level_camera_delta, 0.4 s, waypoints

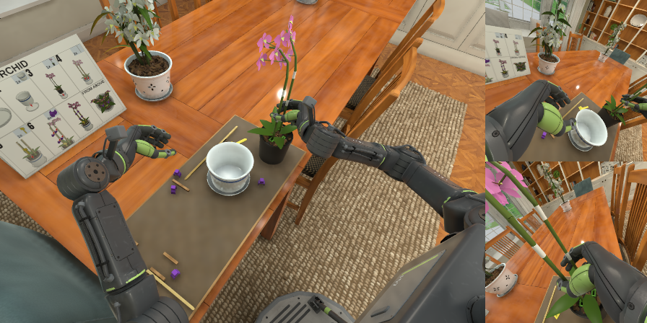R 149 584 642, -72 47 51, 58 0 81, 24, tips 16 25 124, 23 65 124, 6 62 124, -10 40 63, -21 39 57. L -147 528 442, 74 56 37, 44 0 -90, 32, tips 15 -23 124, 21 -70 125, 4 -70 125, -12 -71 122, -27 -73 109. Base. Camera 1573, 6 80 60, 100 -7 0

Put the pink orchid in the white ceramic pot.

R500491501500500500484t501514497i499494499m500494498r500500495l500500497 L500500500500500500499t500500500i500500500r500500500l500500500 B500500500
